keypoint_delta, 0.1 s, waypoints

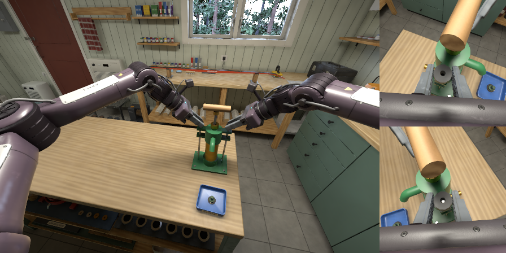R 161 341 462, -62 71 34, 48 0 88, 29. L 41 342 485, 70 71 9, 13 0 -99, 28. Base. Camera 590, 0 60 80, 100 0 0

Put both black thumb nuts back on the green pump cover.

R497502500513500526486500477 L503502501497500528504500473 B500500500
